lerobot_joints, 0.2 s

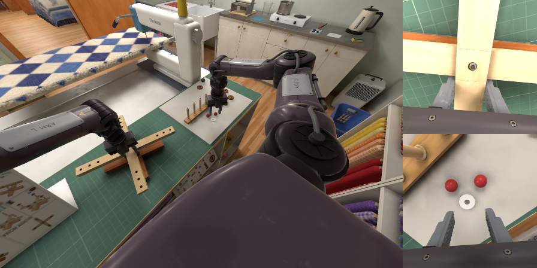R joints 89 70 -109 74 -71 5 125, 467 -513 77, 0 0 -100, -50 -86 0, 47. L joints 101 -5 -128 65 -57 25 -29, 547 -19 93, 1 0 -100, -23 -97 0, 40. Torso joints 777. Base. Head -44 54. Camera 106 -54 658, 42 -40 -81, -69 -72 0
{"right_j1.pos": 89.4, "right_j2.pos": 69.8, "right_j3.pos": -108.5, "right_j4.pos": 73.8, "right_j5.pos": -71.4, "right_j6.pos": 5.1, "right_j7.pos": 125.0, "right_grip.pos": 43, "left_j1.pos": 100.6, "left_j2.pos": -5.0, "left_j3.pos": -128.2, "left_j4.pos": 65.0, "left_j5.pos": -57.1, "left_j6.pos": 25.0, "left_j7.pos": -29.0, "left_grip.pos": 36, "t1.pos": 776.9, "forward.pos": 0.0, "left.pos": 0.0, "turn_left.pos": 0.0, "pan.pos": -43.8, "tilt.pos": 54.1}

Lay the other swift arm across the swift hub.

{"right_j1.pos": 89.5, "right_j2.pos": 69.8, "right_j3.pos": -108.5, "right_j4.pos": 73.9, "right_j5.pos": -71.5, "right_j6.pos": 5.1, "right_j7.pos": 125.1, "right_grip.pos": 43, "left_j1.pos": 99.8, "left_j2.pos": -5.4, "left_j3.pos": -128.6, "left_j4.pos": 64.3, "left_j5.pos": -56.9, "left_j6.pos": 25.0, "left_j7.pos": -29.1, "left_grip.pos": 0, "t1.pos": 776.6, "forward.pos": 0.1, "left.pos": -0.1, "turn_left.pos": 0.0, "pan.pos": -43.7, "tilt.pos": 54.1}
